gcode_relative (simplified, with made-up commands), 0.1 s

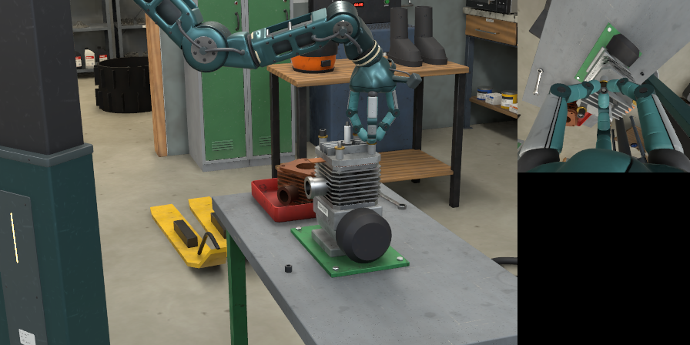R 360 -469 258, 0 0 -100, -84 54 0, 12, tips 0 -15 151, 12 7 151, -12 7 152. Base. Camera -1030 -1163 664, 78 55 -30, 57 -82 -3

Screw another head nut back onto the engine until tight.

G91 G1 X0.2 Y0.3 Z0.1 A-0.1 B0.1 C11.9 S12.1
M100 (thumb) 0.0 -0.9 1.2
M100 (index) 1.9 1.5 1.3
